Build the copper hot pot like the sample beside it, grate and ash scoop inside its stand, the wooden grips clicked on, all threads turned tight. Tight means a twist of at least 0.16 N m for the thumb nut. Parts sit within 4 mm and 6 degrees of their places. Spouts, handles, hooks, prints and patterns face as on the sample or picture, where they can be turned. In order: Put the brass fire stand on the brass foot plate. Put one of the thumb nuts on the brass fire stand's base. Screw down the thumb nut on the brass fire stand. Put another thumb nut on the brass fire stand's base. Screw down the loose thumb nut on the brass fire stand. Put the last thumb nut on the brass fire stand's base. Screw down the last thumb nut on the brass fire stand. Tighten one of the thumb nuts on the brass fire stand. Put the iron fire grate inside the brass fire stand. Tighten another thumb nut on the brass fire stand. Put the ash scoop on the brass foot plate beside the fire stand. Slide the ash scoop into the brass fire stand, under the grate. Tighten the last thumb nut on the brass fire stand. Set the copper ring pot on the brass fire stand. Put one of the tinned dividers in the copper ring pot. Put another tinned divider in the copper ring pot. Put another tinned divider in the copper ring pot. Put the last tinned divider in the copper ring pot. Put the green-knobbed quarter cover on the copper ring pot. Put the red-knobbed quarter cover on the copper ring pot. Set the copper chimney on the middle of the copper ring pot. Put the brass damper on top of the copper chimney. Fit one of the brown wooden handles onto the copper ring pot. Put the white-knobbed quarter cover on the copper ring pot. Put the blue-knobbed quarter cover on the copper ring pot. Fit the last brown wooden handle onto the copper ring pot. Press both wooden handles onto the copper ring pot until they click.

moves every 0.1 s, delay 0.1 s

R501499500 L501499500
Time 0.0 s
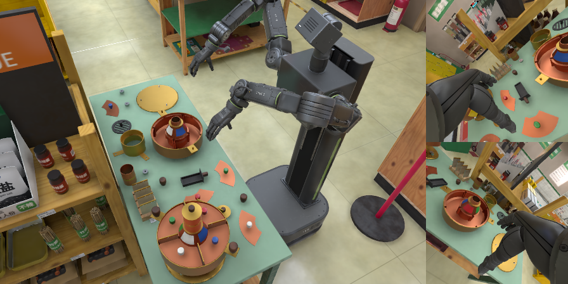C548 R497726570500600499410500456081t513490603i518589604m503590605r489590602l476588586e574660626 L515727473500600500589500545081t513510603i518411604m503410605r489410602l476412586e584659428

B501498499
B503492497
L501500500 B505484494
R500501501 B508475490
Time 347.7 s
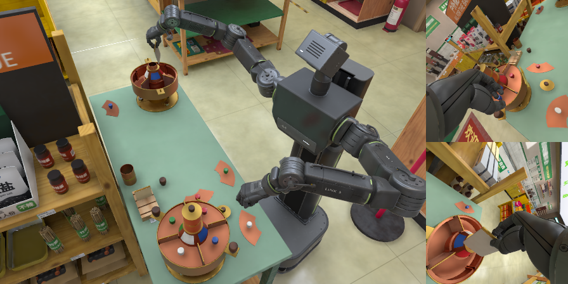C548 R441706595501595530400498508000t512535603i520543605m505544604r491535547l482535543e533690588 L537717386500600500599500490011t512472604i520449605m506449605r491466556l481466549e633678368

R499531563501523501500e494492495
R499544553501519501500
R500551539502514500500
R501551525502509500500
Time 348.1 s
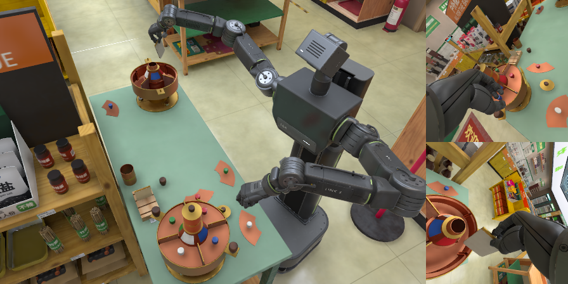C548 R441714616508595529406498534000t512535603i520543605m505544604r491535547l482535543e532686587 L537717386500600500599500490011t512472604i520449605m506449605r491466556l481466549e633678368

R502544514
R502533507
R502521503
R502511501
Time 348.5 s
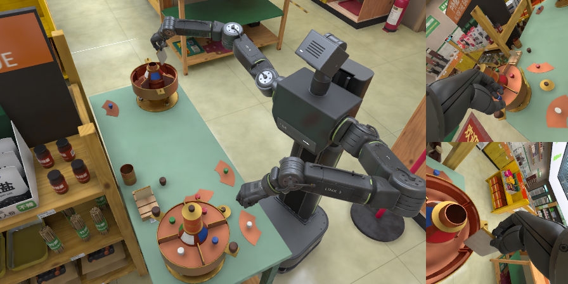C548 R441730623511595530409497541000t512535603i520543605m505544604r491535547l482535543e531689587 L537717386500600500599500490011t512472604i520449605m506449605r491466556l481466549e633678368

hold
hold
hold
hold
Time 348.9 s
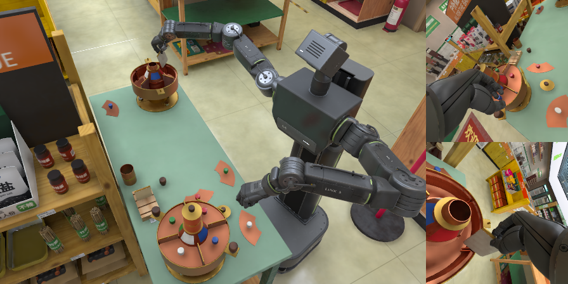C548 R441732623511595530409497541000t512535603i520543605m505544604r491535547l482535543e531690587 L537717386500600500599500490011t512472604i520449605m506449605r491466556l481466549e633678368

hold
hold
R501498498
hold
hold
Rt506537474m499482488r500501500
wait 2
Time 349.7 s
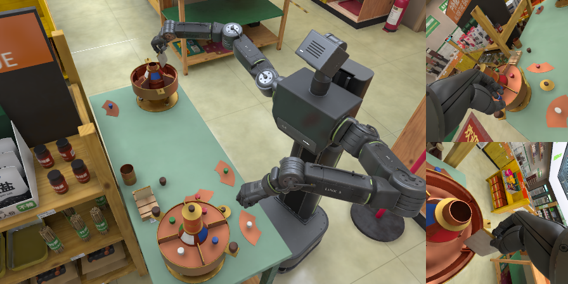C548 R441732622511595530409497541000t512535603i520543605m505544604r491536547l482535543e531690587 L537717386500600500599500490011t512472604i520449605m506449605r491466556l481466549e633678368

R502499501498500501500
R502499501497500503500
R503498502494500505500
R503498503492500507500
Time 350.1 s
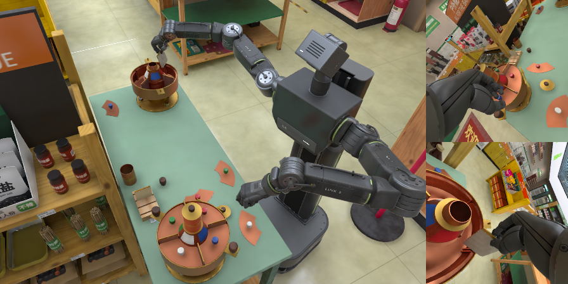C548 R441732622510595528409497541000t512535603i520543605m505544604r491536547l482535543e532690587 L537717386500600500599500490011t512472604i520449605m506449605r491466556l481466549e633678368

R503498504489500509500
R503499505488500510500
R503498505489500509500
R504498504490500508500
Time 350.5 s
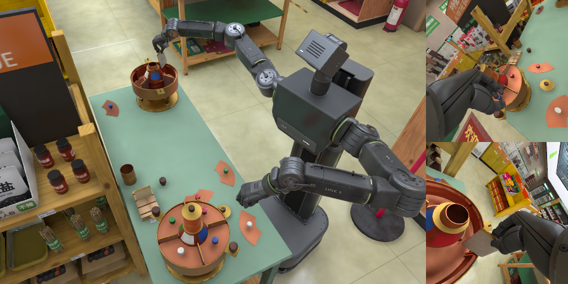C548 R441732623500599517409493542000t511535603i519543605m505544605r491536547l482535543e535691589 L537717386500600500599500490011t512472604i520449605m506449605r491466556l481466549e633678368

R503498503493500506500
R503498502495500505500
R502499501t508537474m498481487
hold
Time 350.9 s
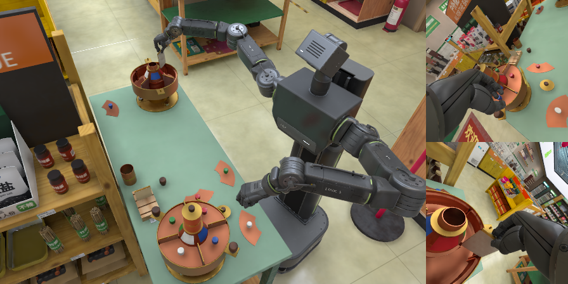C548 R441732624493599510410490542000t511535603i519543605m505544605r491536547l482535543e537692590 L537717386500600500599500490011t512472604i520449605m506449605r491466556l481466549e633678368

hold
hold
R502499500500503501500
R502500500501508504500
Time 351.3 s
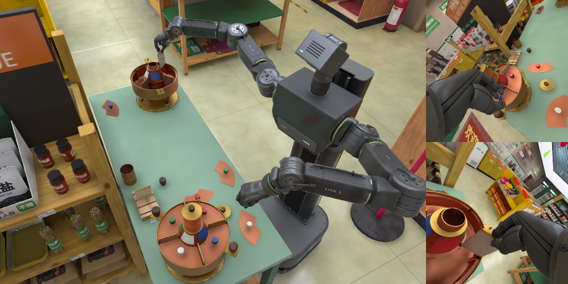C548 R441732624492599508410489543000t511535603i519542605m506544605r491536547l482535543e538692590 L537717386500600500599500490011t512472604i520449605m506449605r491466556l481466549e633678368

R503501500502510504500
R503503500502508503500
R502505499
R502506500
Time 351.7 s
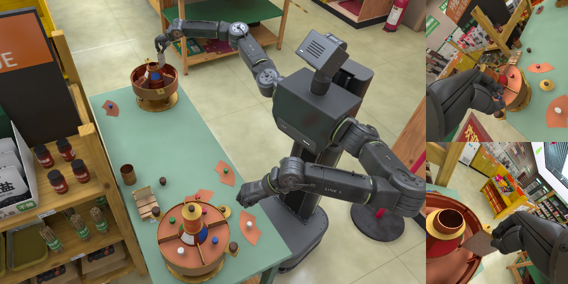C548 R441733624490599511414486550000t511535603i519542605m506544605r491536547l482535543e539690591 L537717386500600500599500490011t512472604i520449605m506449605r491466556l481466549e633678368

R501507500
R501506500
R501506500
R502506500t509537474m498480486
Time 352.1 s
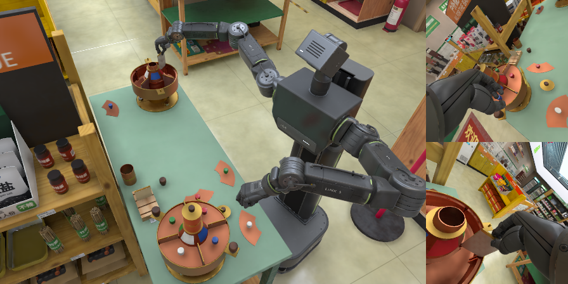C548 R441735624490599511415485551000t511535603i519542605m506544605r491536547l482535543e539691591 L537717386500600500599500490011t512472604i520449605m506449605r491466556l481466549e633678368

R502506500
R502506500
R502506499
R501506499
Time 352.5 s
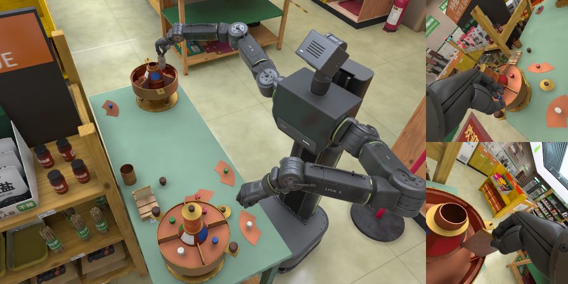C548 R441738625490599511415485551000t511535603i519542605m505544605r491536547l482535543e539691591 L537717386500600500599500490011t512472604i520449605m506449605r491466556l481466549e633678368

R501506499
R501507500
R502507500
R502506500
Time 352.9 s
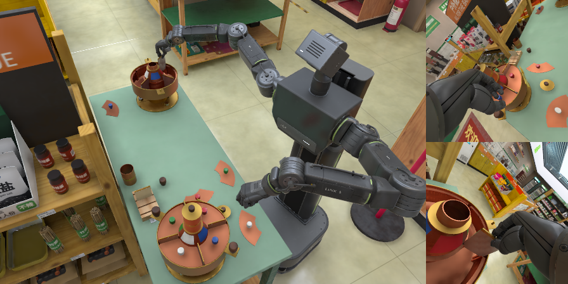C548 R441741624490599511415485551000t511535603i519543605m505544605r491536547l482535543e538692591 L537717386500600500599500490011t512472604i520449605m506449605r491466556l481466549e633678368

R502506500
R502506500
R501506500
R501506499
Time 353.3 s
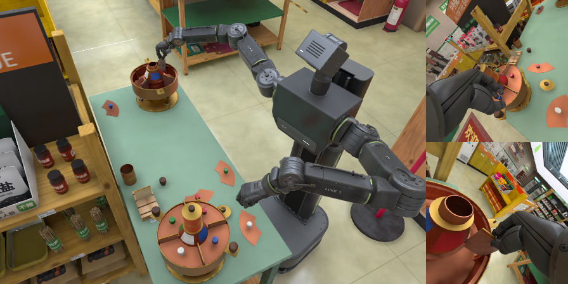C548 R441743624490599511415485551000t511535603i519543605m505544605r491536547l482535543e538692591 L537717386500600500599500490011t512472604i520449605m506449605r491466556l481466549e633678368

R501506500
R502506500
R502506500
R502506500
